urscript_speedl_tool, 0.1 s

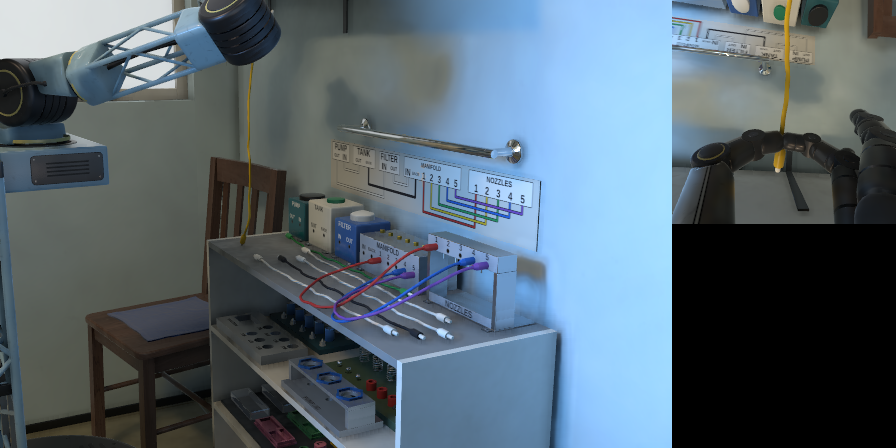R -176 -60 1947, 74 51 44, -53 3 85, 0, tips 0 -11 158, 30 95 176, 0 6 160, -30 94 176. Camera 491, 0 21 98, 100 0 0

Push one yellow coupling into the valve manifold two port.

speedl(in_tool([0.109, -0.188, 0.097, 0.01, 0.76, 0.04]), a=5)
rq_move(255)
set_thumb([0.000, 0.000, 0.000])
set_index([0.000, 0.000, 0.000])
set_middle([0.000, -0.005, -0.010])
set_ring([0.000, 0.000, 0.000])
